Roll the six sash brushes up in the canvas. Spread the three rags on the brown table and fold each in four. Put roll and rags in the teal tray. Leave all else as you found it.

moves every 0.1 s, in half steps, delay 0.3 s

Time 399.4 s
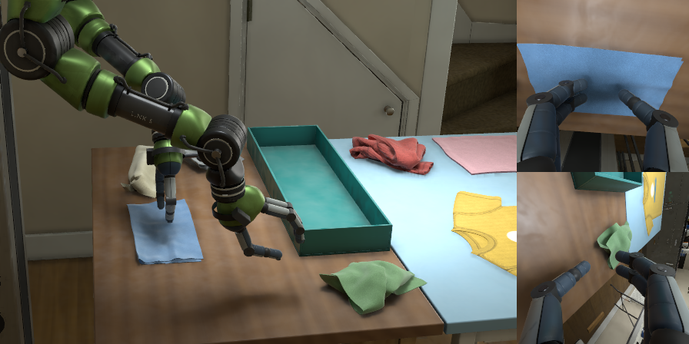C524 R516677569573567514567426504036t500473645i512526647m488526647e409590572 L457688623500600500521500402044t500531645i512470646m488470646e394590687

L491520500
L491524500
L493526499
L493526499
L495526498
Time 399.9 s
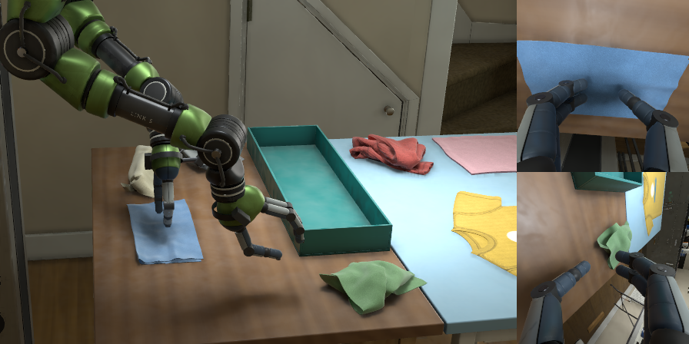C524 R516677569573567514567426504036t500473645i512526647m488526647e409590572 L456692623500600500521500402044t500531645i512470646m488470646e395590686

L497522499
L497518499
hold
hold
L497502502500498500500
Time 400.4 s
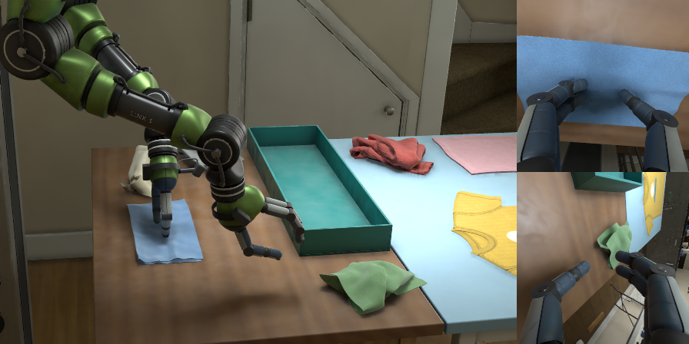C524 R516677569573567514567426504036t500473645i512526647m488526647e409590572 L455697623500600500521500402044t500531645i512470646m488470646e397591685

hold
Lm500500501
Lt500496500i500503500m500503500
Li500504500m500504500
Lt500496500i500504500m500505500
Lt500496500i500504500
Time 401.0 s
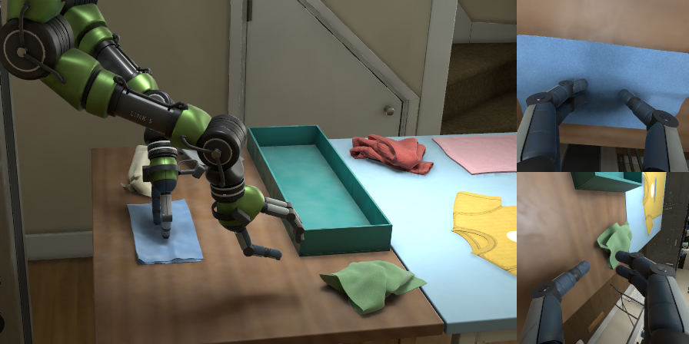C524 R516677569573567514567426504036t500473645i512526647m488526647e409590572 L455697623500600500522500402043t500530645i512471646m488471646e397591685

Lt500496500i500504500m500504500
Lt500496500i500504500m500504500
Lt500496500i500504500m500504500
L498502501t500496500i500504500m500504500
Lt500496500i500504500m500504500
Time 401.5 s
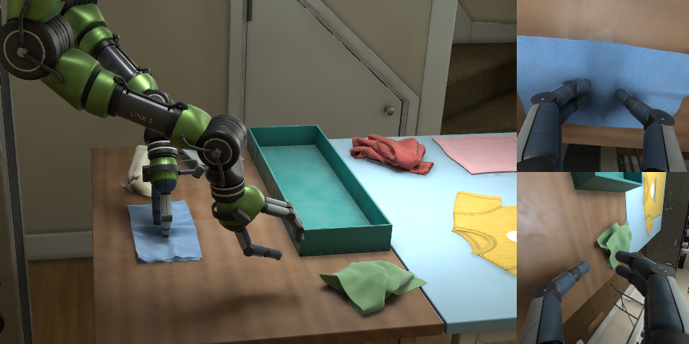C524 R516677569573567514567426504036t500473645i512526647m488526647e409590572 L455697623500600500522500402033t500526645i512476646m488476646e397591685

Lt500496500i500504500m500504500
Lt500496500i500504500m500504500
Lt500496500i500504500m500504500
Lt500496500i500504500m500504500
Lt500496500i500504500m500504500
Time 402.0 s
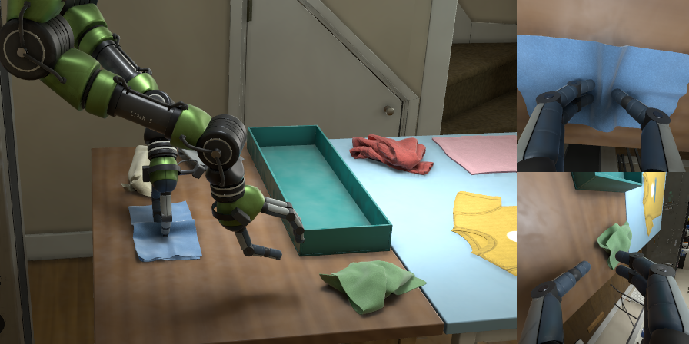C524 R516677569573567514567426504036t500473645i512526647m488526647e409590572 L455697623500600500522500402021t500520645i512482646m488481646e397591685

Lt500496500i500504500m500504500
Lt500496500i500504500m500504500
Lt500496500i500504500m500504500
Lt500496500i500504500m500504500
Lt500496500i500504500m500505500
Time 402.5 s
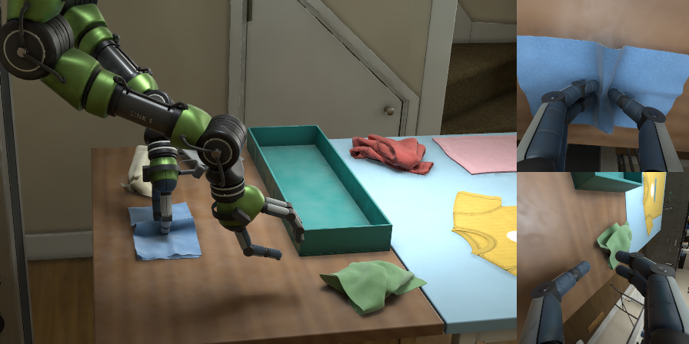C524 R516677569573567514567426504036t500473645i512526647m488526647e409590572 L455697623500600500522500402012t500515645i512486646m488486646e397591685

Lt500495500i500505500m500505500
Lt500495500i500505500m500505500
Lt500495500i500505500m500506500
Lt500499500i500506500m500506500
Li500507499m500506499
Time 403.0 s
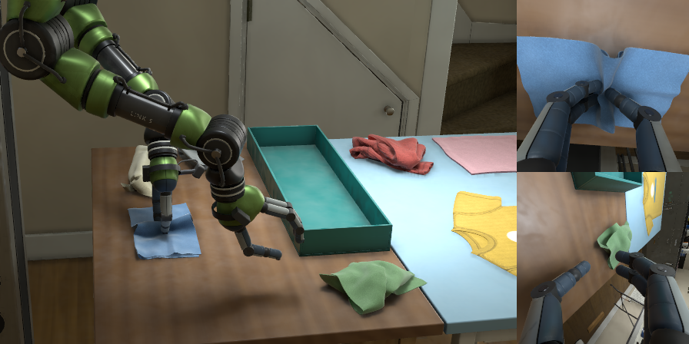C524 R516677569573567514567426504036t500473645i512526647m488526647e409590572 L455697623500600500522500402002t500511646i512491647m488491647e397591685

Li500505499m500507499
Lt500492497i500505497m500505497
Lt500487495i500508496m500508496
Lt500483492i500511494m500511494
hold
Lt500485493
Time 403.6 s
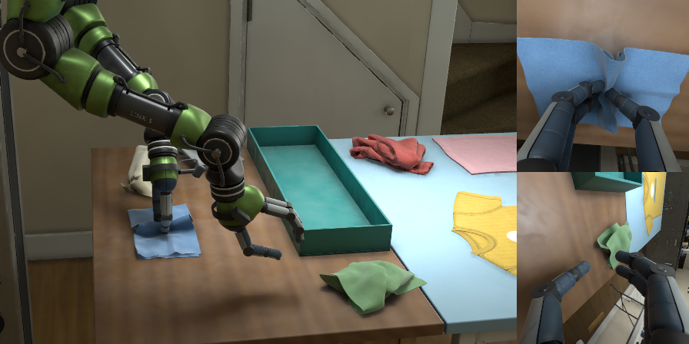C524 R516677569573567514567426504036t500473645i512526647m488526647e409590572 L455697623500600500522500403000t500510646i512494647m488495647e397591685

Li500511495
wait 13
L498494501
L498482501
L498466501
L499456503
L500448504
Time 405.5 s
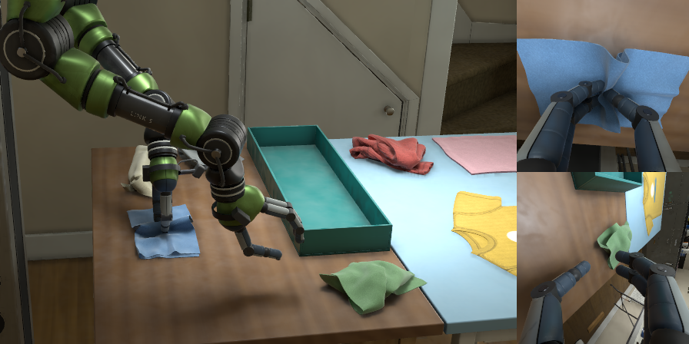C524 R516677569573567514567426504036t500473645i512526647m488526647e409590572 L455696623500600500522500402000t500509645i512494647m488495647e396591685

L503446505
L504446507
L507446508499502498500
L508448509501502497500
L511448512
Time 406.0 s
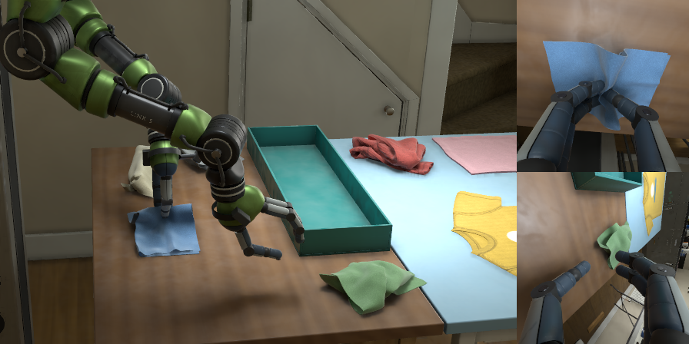C524 R516677569573567514567426504036t500473645i512526647m488526647e409590572 L455686624500600500522500402000t500509645i512494647m488495646e391590689

L515452514
L517454518501500497500
L521456520
L523458524501500497500
L526462526501500497500
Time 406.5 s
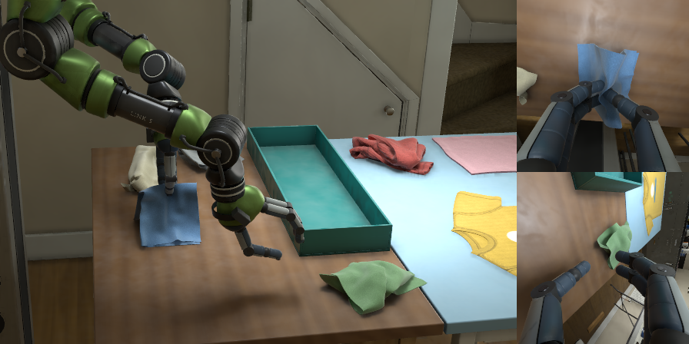C524 R516677569573567514567426504036t500473645i512526647m488526647e409590572 L458675627501600500521500402000t500509645i512494647m488495646e387589690

L528466530501502497500
L531470531501502497500
L532472532503502496500
L533476534
L534480536503500496500
